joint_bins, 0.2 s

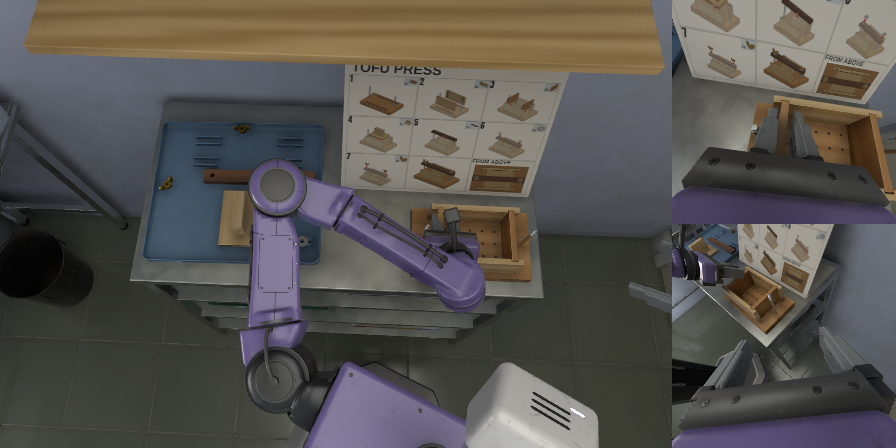R joints 137 74 55 105 121 74 -73, 507 -238 208, 22 73 -64, 96 -29 0, 94. L joints 105 34 78 130 7 129 69, 472 114 99, 70 30 -65, 38 -93 -2, 21. Torso joints 668. Base. Camera 64 145 1048, 31 16 -94, 44 -90 -1

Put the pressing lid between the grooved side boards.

128 127 128 127 128 128 128 255 141 141 139 129 144 130 112 57 128 128 128 128
